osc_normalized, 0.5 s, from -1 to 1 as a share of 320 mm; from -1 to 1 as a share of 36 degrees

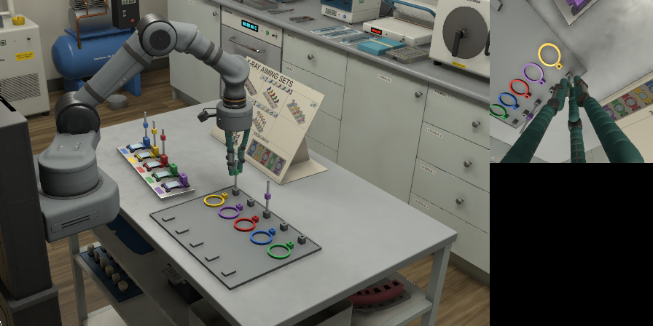R 545 -3 89, 0 -1 -100, 1 100 -1, 17. Base. Camera -405 -1285 951, 54 70 -47, 80 -60 2

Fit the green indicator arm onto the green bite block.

[-0.003, 0.005, 0.063, 0.000, 0.000, 0.000, 0.81, 0.000, 0.000, 0.000]
